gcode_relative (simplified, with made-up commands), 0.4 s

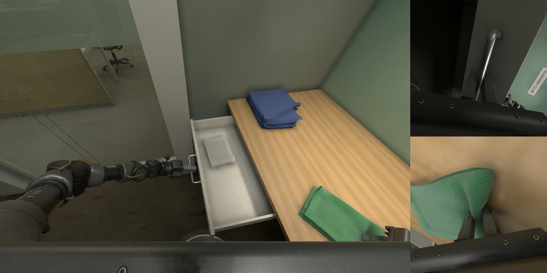R 161 -566 870, 24 25 -94, -64 -68 -35, 16. L 487 62 759, 17 -91 -37, 7 -36 93, 12. Base. Head 0 52. Camera 125 0 1496, 62 0 -78, 0 -100 0

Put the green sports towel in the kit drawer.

T1 G91 G1 X0.7 Y0.8 Z0.2 A0.0 B-0.2 C0.1 S6.2
T2 G91 G1 X0.0 Y0.0 Z0.0 A0.0 B0.0 C0.0 S0.0
